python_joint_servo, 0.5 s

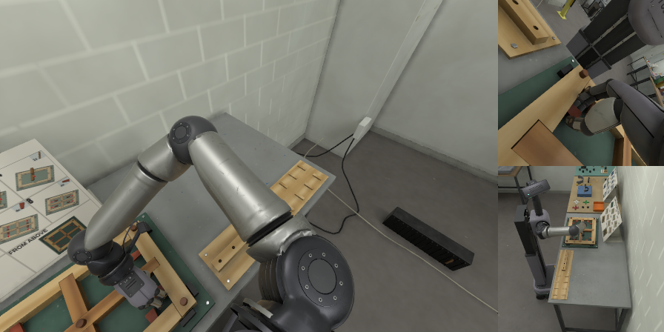R joints 106 22 53 103 -41 -71 -117, 333 -17 21, -1 -3 -100, -99 11 0, 16, tips 13 23 104, 20 51 105, 5 52 105, -9 36 47. Torso joints 776. Base. Head -56 48. Camera 95 -66 589, 37 -56 -74, -83 -56 0
arm.servo_j([1.857, 0.378, 0.930, 1.796, -0.724, -1.247, -2.043])
arm.gripper.move(0.016)
arm.move_thumb(0.013, 0.023, 0.104)
arm.move_index(0.020, 0.051, 0.105)
arm.move_middle(0.005, 0.052, 0.105)
arm.move_ring(-0.009, 0.036, 0.047)
torso.move(0.776)
base.move(0.000, 0.000, 0.000)
head.move(-0.981, 0.839)

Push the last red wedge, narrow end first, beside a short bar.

arm.servo_j([1.857, 0.381, 0.929, 1.799, -0.725, -1.249, -2.044])
arm.gripper.move(0.030)
arm.move_thumb(0.014, 0.015, 0.104)
arm.move_index(0.020, 0.061, 0.106)
arm.move_middle(0.005, 0.062, 0.106)
arm.move_ring(-0.009, 0.035, 0.049)
